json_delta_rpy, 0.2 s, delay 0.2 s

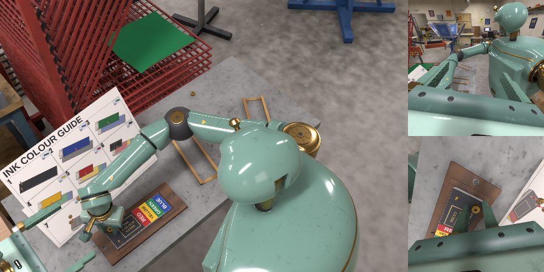R 489 76 45, 0 0 -100, 94 35 0, 27. L 387 229 439, -35 -93 -7, -90 36 -23, 110. Base. Camera 8 410 1201, 27 -53 -80, -89 -45 0

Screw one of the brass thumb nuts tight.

{"right": {"position": {"x": -0.4, "y": -0.2, "z": 0.5}, "rotation": {"roll": 0.0, "pitch": 0.0, "yaw": 23.0}}}
